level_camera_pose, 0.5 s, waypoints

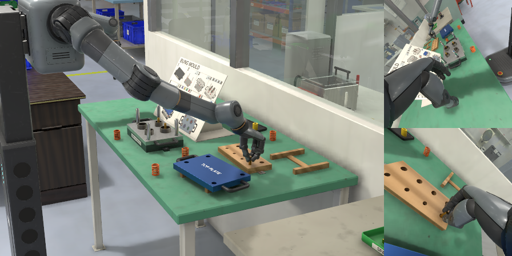R 208 776 1896, 0 100 1, 88 0 47, 0, tips 15 36 123, 24 55 126, 6 50 122, -13 40 62. L -333 636 2512, 0 100 0, -64 0 77, 61, tips 17 -8 124, 27 -85 125, 6 -86 125, -13 -40 67. Base. Camera 828, 0 33 94, 100 1 0
R552694724500600501588500547000t500500500i500500500m500500500r500500500 L417659878500600500436500577061t500500500i500500500m500500500r500500500 B500500500

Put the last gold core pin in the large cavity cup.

R551688724500600500588500547000t503511497i499489496m500501500r500500497
